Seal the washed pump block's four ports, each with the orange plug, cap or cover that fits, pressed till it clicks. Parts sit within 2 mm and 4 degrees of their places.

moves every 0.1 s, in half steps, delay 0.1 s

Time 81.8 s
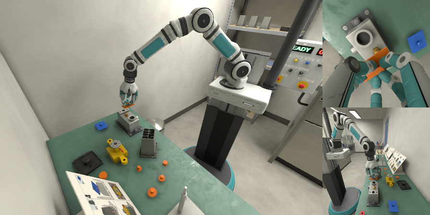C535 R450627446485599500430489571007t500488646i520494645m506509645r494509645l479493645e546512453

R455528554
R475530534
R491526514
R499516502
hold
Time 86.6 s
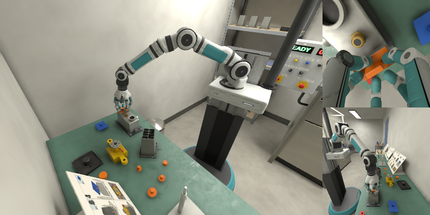C535 R438646458490599501433492573032t500475646i529490646m514519645r486519645l469490646e533532458

R507496498i498501501m500501501l502501501
Ri498501500l503501500
Ri497501500l503501500
hold
Ri497501500l503501500
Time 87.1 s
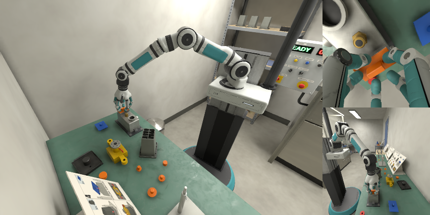C535 R439646458490599501433492573037t500473646i528491647m516522647r485521646l471490647e533532458

R504490501l503501500
R504478499l503501500
R508466494l502501500
R518460485
R534456470500498500500
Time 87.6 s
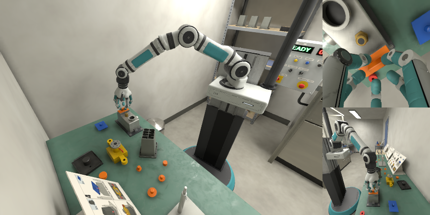C535 R440643457490599501433492573037t500473646i526492647m515522647r485521646l474491647e535529458

R553454451500496500500
R567456437500492500500
R573464430499490502500
R577470426497486501500
R580474424497484501500
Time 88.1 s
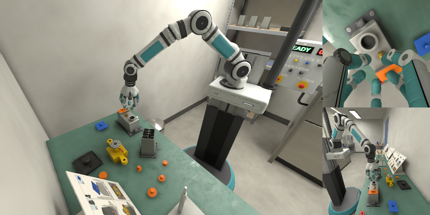C535 R456631442488599500428491569037t500473646i526492647m515522647r485521646l475492647e545513452

R580478424497482503500
R582484425497482503500
R582488425497482501500
R580492424497482501500
R580496422497482501500
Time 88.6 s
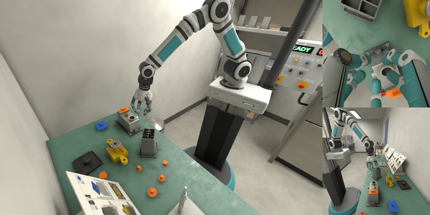C535 R477627421486599496418490556037t500473646i526492647m515522647r485521646l475492647e560500445

R580502422496482501500
R578506424496482501500
R576510423495482502500
R573516420496484501500
R571522419496486501500
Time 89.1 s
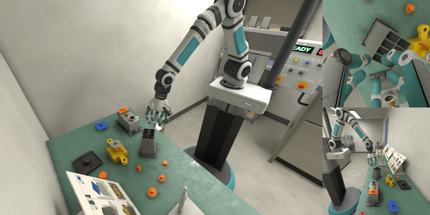C535 R498629399485598491410490542037t500473646i526492647m515522647r485521646l475492647e571494438

R566532421497488501500
R561542424497490501500
R551558429
R534578440498496499500
R518586455
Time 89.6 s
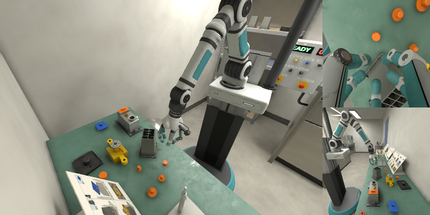C535 R514641378485598489406490534037t500473646i526492647m515522647r485521646l475492647e572498426

R503584473
R496570488
R493550495
R496530499
R499512502
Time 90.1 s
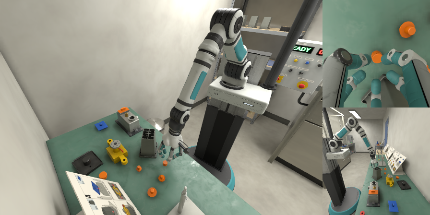C535 R514659372485598488406490533037t500473646i526492647m515522647r485521646l475492647e564511414

hold
hold
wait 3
R497500503
hold
hold
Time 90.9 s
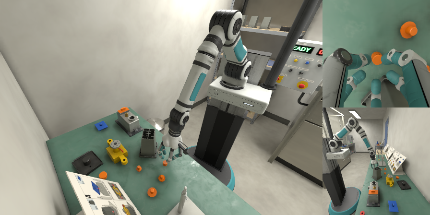C535 R514661372485598488406490533037t500473646i526492647m515522647r485521646l475492647e563512414

hold
R498514499
R492532497
R491542497
R492542497i498501500m499498500r500500501l502501500
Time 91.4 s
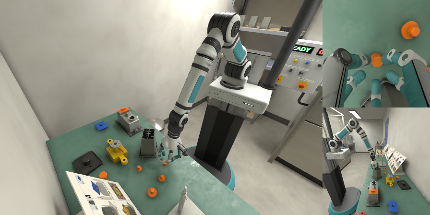C535 R513665371485598488406490533037t500473646i526492647m515522647r485521646l475492647e561515412

R494534498t500504501i495502500m497496500r502497501l505502500
R498522499t500504500i495502500m497496500l505502500
R499510502t500505500i494502500m497496500r504495500l505502500
R499502502498500499500t500506500i494502500m497496500r504495500l506502500
Ri494502499m497496500r504495499l505501500
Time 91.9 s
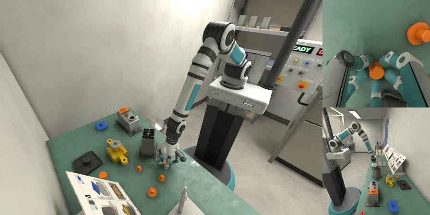C535 R512673370485598488406490533029t500477647i521493647m513518647r486518647l480494646e557521410

Rt500505500i494502499m497495500r504495499l505501500
Ri499500499m500499499r501499499l499500500
Rt500509495i486504492m492488492r508489493l513504493
Rt500517489i474508483m484479483r515479484l524508484
Rt500523484i467511475m480472475r520472475l533510475
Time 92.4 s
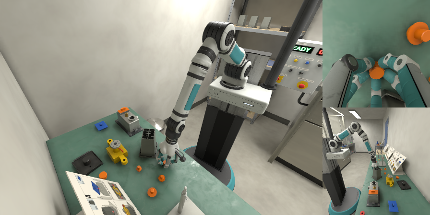C535 R512673370486598487406491533021t500482647i517494647m511515647r489515647l483495647e557522410

R501494503m481473477
R504478506i470511477m481474477r520474476
R508456507
R509432512500502500500
R512412515500504500500
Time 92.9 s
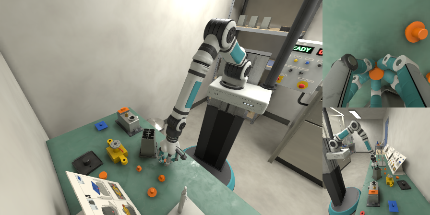C535 R512668371486598487406491533018t500484646i515495646m510514646r490514646l484496646e559518412

R507400522500506500500
R502398530500508500500
R490404541501512498500
R478414550503514499500
R461430563503516499500t500521486l532508475
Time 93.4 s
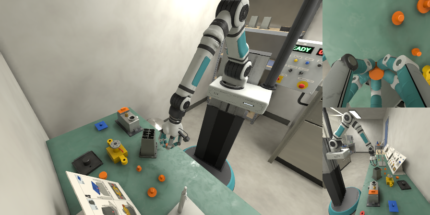C535 R513643378485598488409491539018t500484646i515495646m510514646r490514646l484496646e570500424

R447442572500518500500
R436458579500518500500
R431472582501518498500
R427486580501518498500
R425496580502518501500
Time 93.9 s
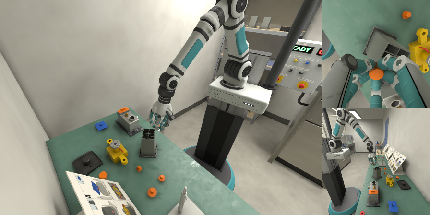C535 R498629397484598491416491554018t500484646i516495646m510514646r490514646l484496646e571495436

R423502581502518501500
R423504581500518500500
R423504579499516502500
R424504577499516502500
R424506577502516501500r519473476l533507475
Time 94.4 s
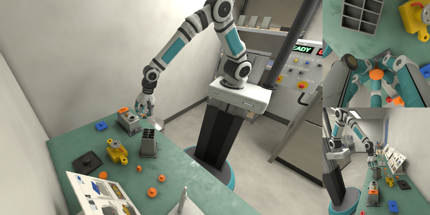C535 R479629416483598493425492566018t500484646i516495646m510514646r490514646l484496646e560500443

R421508578502516501500
R422510576500514500500
R425514575499510502500
R434518566499506502500
R449524554
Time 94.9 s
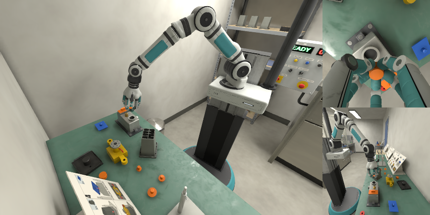C535 R455633439483598495435492576018t500484646i516495646m510514646r490513646l484495646e547511451

R469528534
R488526515501502503500
R499514502
hold
hold
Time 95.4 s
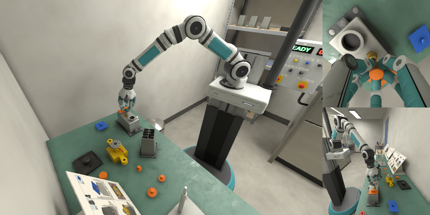C535 R447640447482598496437492577018t500484646i516495646m510514646r490513646l484495646e541519454

hold
R502498501
hold
hold
R504496499
Rt499521486i471511478m481475478r520474476
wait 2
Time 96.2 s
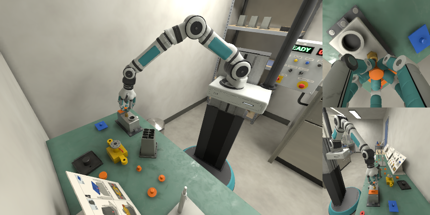C535 R447639447482598496437492577018t500484646i516495646m509515646r490513646l484495646e541519454

R503500499501500498500
R503506499501500496500
R503508499502500494500
R503510499502500494500
R501508498504500495500
R503508499505500493500
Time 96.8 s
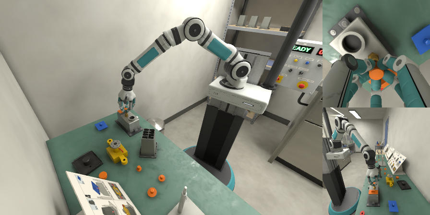C535 R447642447486599497437493577018t500484646i516495646m509515646r490514646l484495646e539521454

R502508501
R502508501501500498500
R502508501
R503510499
R503510499
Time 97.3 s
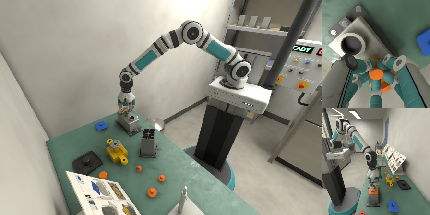C535 R447644446489599499436494577018t500484646i516495646m509515646r490514646l484495646e537524453

R502508501t499521486m483474478r520474475l533508474
R502508501
R502508501
R504508499
R504510499
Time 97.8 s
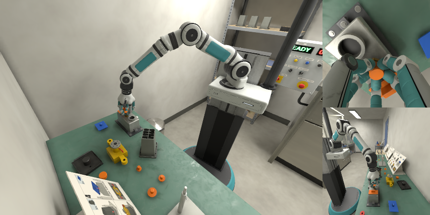C535 R446648446489599499436494577018t500483646i516495646m510514646r490513646l484495646e536526453

R502510501
R502510501
R504514501
R504518499
R500498500
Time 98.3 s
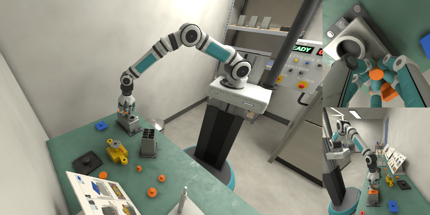C535 R447649446489599499436493577018t500484646i516495646m510514646r490513646l484495646e536527453

R502498501t500522486i469510476m481474477r519474477l531509477
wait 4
R503498499t500519488i473509481m483478481r517477481l527508481
Rt500508495i488504493m492490493r508490493l512504493
Rt500499500i500500501m500499500r500499500l501500500
Ri501500500m501500500r500500499l500499500
Rm501500500r500500499
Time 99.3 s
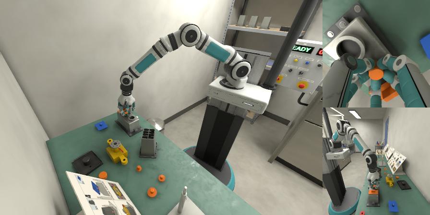C535 R446649446489599499436493577020t500482646i516494646m510515646r489514647l483495647e536527453

Rt500500499i500500499m501500499r500500499l500500499
Rt500498499i502499499m501501499r499501499l499500499
Rt500494500i506498500m503504500r497504500l495498500
Rt500494501i507498500m504505500r497505500l494497500
R504494501t500496501i505499501m502503501
R504482501l498499500
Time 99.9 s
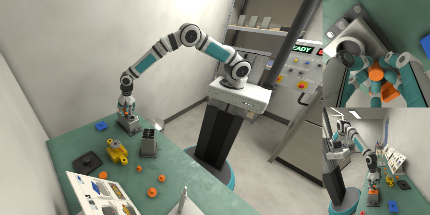C535 R447649446489599499436494577028t500478646i520493646m513518646r487517646l479494646e536527453

R505472498
R506466489
R509462480t500501501i498501500m499499500r501500501l501500501
R518458460500498500500t500501500i499500499r501499500l501500500
R528456440t500506498i491503496m494493496r505494497l508502497
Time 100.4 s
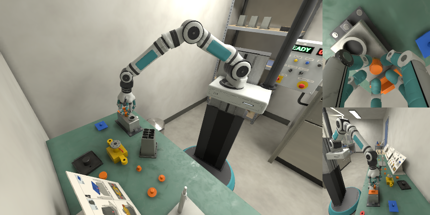C535 R447643444489599499436493577034t500475647i524492647m515520647r485521646l476492647e538523452

R534456421502494501500t500502500i498500500m499499500r501499500l502501500
R538460410502488501500t500502499i498500499m498498499r501498499l502501499
R543466403503480503500t500506497i493502496m495493496r505493496l509503496
R543470403502472505500t500499501i502500501m501501501r499501501l499500501
R542478405504466506500i503499502r499501502l498499502
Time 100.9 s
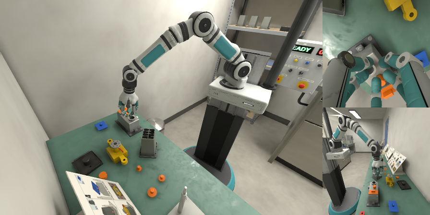C535 R456632422488599500429491570023t500480645i518494644m511515645r488516645l481494645e547513442

R541484408504464506500t500496502
R541490408504464506500r499501501
R540494410504464508500
R542500411502462507500
R540502410502462507500
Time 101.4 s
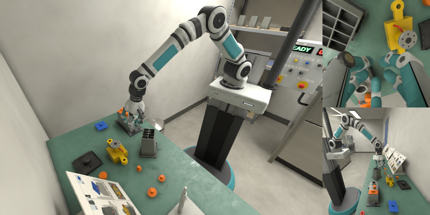C535 R467629397482598499411484543027t500478646i521493646m513517646r487518646l480493647e555509432

R540508412502464507500
R541510413502464507500
R541514415502462507500
R540520417502462507500
R540524417500464506500
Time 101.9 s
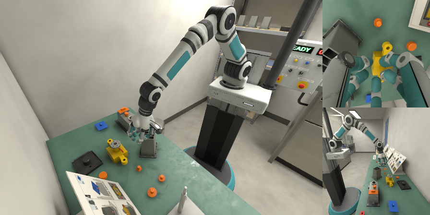C535 R478631372476597494403477509027t500478646i521493646m513517646r487518646l480493647e560509422

R540528417499464508500
R539536418499464508500
R540540417500466506500
R540548417501472504500
R539552420499478504500
